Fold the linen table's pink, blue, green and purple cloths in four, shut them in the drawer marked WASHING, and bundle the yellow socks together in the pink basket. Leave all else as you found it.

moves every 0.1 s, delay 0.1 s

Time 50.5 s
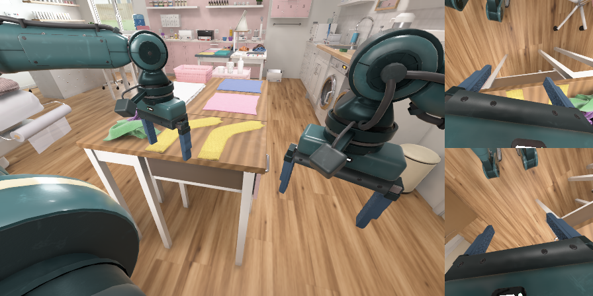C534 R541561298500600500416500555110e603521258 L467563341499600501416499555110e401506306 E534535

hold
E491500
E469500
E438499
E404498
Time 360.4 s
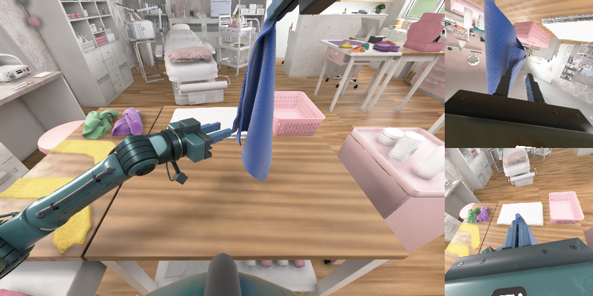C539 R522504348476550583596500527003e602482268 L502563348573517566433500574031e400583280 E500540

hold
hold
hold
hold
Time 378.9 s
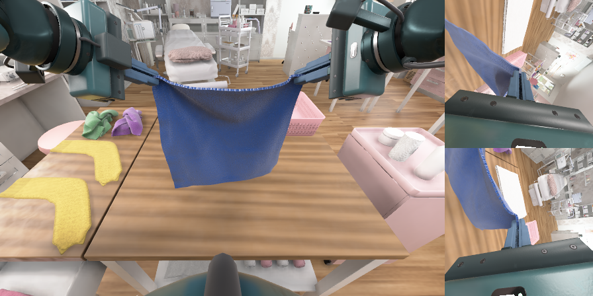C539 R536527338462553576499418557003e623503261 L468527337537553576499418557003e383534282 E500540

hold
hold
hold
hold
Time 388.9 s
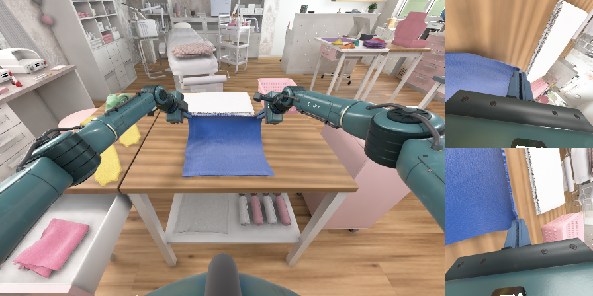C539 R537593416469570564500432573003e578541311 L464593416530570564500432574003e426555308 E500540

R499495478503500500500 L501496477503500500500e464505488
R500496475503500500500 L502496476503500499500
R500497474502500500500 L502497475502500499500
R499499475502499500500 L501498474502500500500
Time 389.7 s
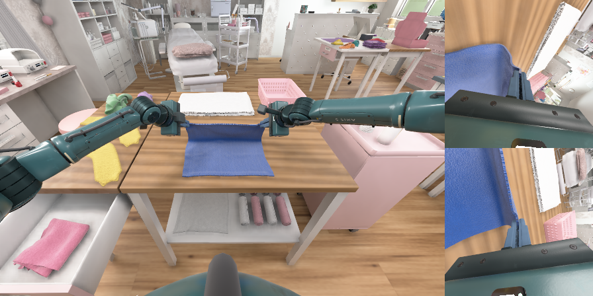C539 R537592395469564570499426567003e598528302 L465592395530564571499426567003e403560296 E500540

R501505476503500500500 L501504476504500500500
R501506476503500500500 L501505476504501500500
R501507477504500500500 L502506476503501500500
R501507477504500500500 L501507477503500500500
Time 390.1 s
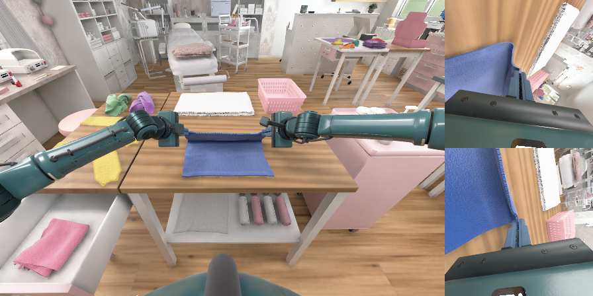C539 R538594385469560574500423563003e607534297 L466594385531560574500422563003e396563290 E500540

R502508477504500500500 L501508477504500500500
R502509477503500500500e514513488 L502510478504500500500
R502511478503500500500e512513489 L502511478503500500500e492508488
R501513479503500500500e509515490 L501512479503500500500
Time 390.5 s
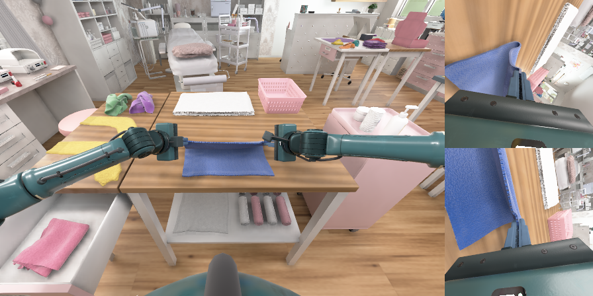C539 R539597375469557576500420559003e613540291 L467597375530556577499419559003e392567284 E500540

R500513480503500500500e509519489 L501512480503500500500
R499513482503499500500e510530485 L501513483502500500500
R498511485e510543480 L500510486502500500500
R499510487502500500500e507553475 L500509487502500500500
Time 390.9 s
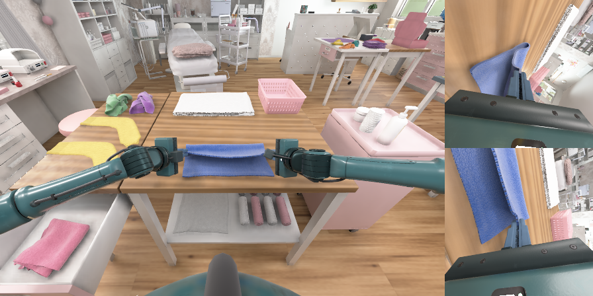C539 R538603367468554578500417556003e617553285 L467603367531553579499417556003e390571279 E500540

R499510488502500500500e501557472 L500510488
R500510489e496558469 L500510490502500500500
R500510489502500500500e489558467 L500510490
R500510490e484555466 L500510490501500500500
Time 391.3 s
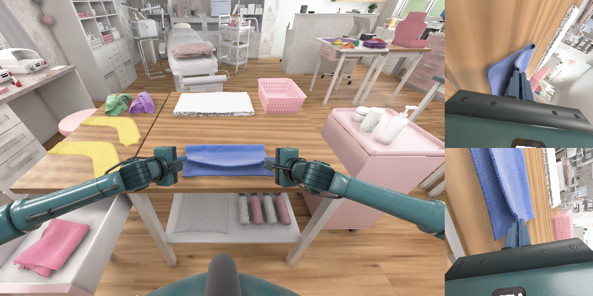C539 R538607362468552579500416555003e615576273 L467607362531551580499416554003e389574275 E500540

R501509492e480547468 L500508491501500500500
R502508494501501499500e483534476 L500507494
R502504497e492516487 L500503497
hold
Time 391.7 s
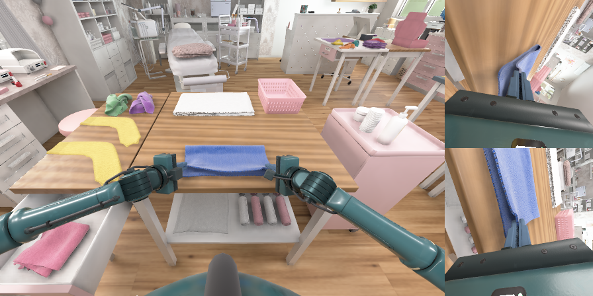C539 R539610360469551580499416554003e609591263 L468610360531551580499416554003e388576273 E500540

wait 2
R500500500
hold
L500500500501500500500
R500501498501500501500e497507494 L499501498
R500502496e494511490 L499503497501499501500
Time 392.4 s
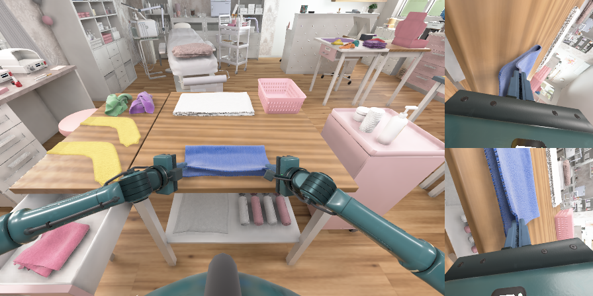C539 R539610360469550581500415553003e609592262 L467610359531550581499415553003e388576273 E500540

R499502497e495509492
Re497503497 L500501499
hold
hold
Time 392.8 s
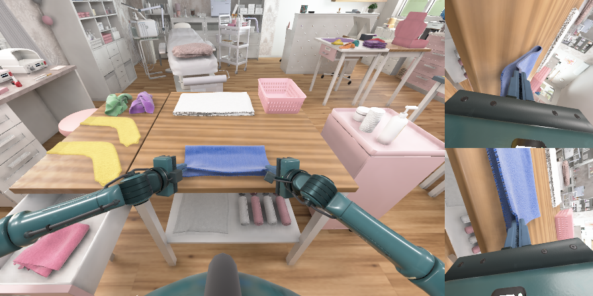C539 R539611359469550581500415553003e607594260 L467611359530550581500415553003e388576273 E500540

L500500500
hold
hold
R500500500500499500515 L500500500500500500515
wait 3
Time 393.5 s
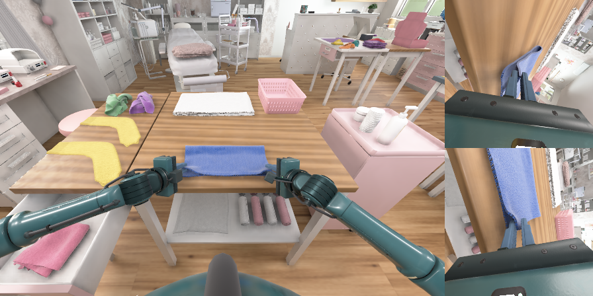C539 R539611359468550580500415553018e608593260 L467611359530550581500415553018e388576273 E500540

hold
hold
R502500496e500503495 L499499496
R503499492e500504490 L497498491500501500500
R504497487500501500500e501504487 L495496487
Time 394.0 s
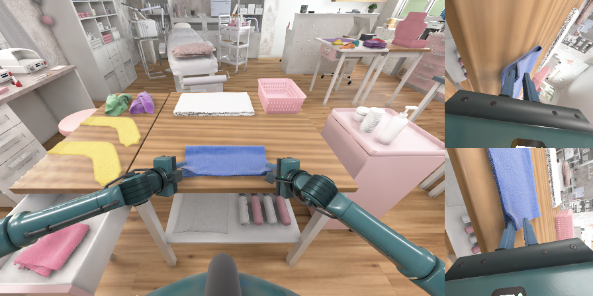C539 R539610358468550580500415553018e608594258 L467610357530550581500415553018e387576271 E500540

R505494485e503502486 L495495485
R506493485e506499487 L494494485
R506492486e508496490 L494491486
R506490487 L495490487
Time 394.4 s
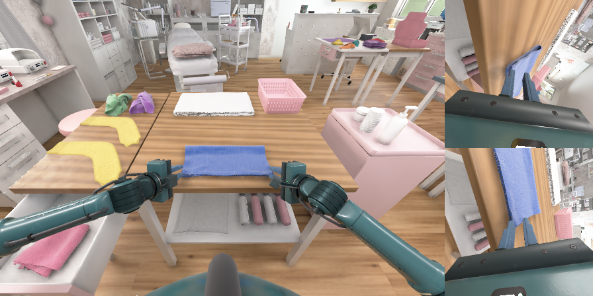C539 R542608352469550581500415553018e610594253 L464608351530550581500415553018e383573267 E500540

R504488488 L496489488
R503489491 L497490491
R502493494 L497492494
hold
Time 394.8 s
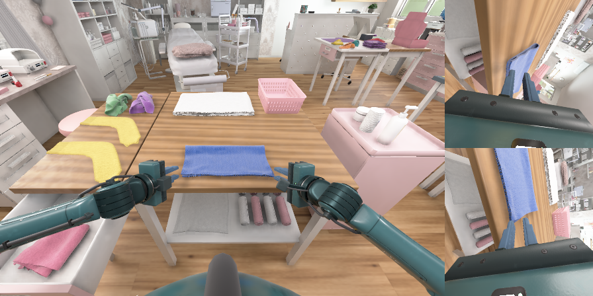C539 R544603347469550581500415553018e613592251 L463603347530550581500415553018e381571265 E500540

R500499499
R500500500
L500500500
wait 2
R500500501
hold
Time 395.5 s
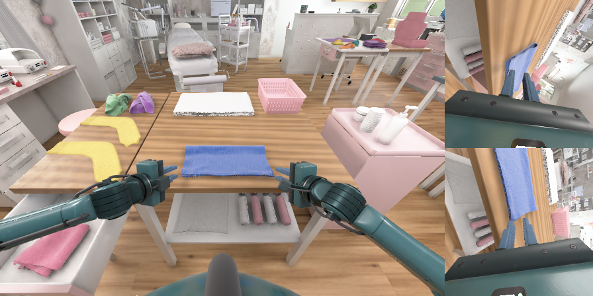C539 R544603347469550581500415553018e613591251 L463603346530550581500415553018e380570265 E500540

R500499501
hold
R500500500
hold
R500500500500500500540 L496499498498500501482
